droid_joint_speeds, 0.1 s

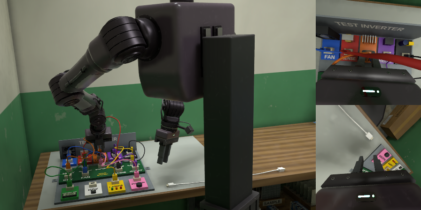R joints 58 48 -111 129 -44 -45 -43, 232 -81 931, 11 23 -97, -22 95 21, 30. L joints 60 8 -92 56 -36 -23 88, 595 -58 900, 39 -27 -88, -58 -81 0, 17. Torso joints 905. Base. Camera -612 840 1442, 66 -71 -23, -74 -67 -5

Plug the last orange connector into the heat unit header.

[0.05, -0.64, -0.01, -0.23, -0.80, -0.03, 0.03, 0.73, -0.04, -0.06, -0.02, -0.15, 0.06, 0.06, -0.06, 1.00, -0.001, 0.000, 0.000, 0.00]
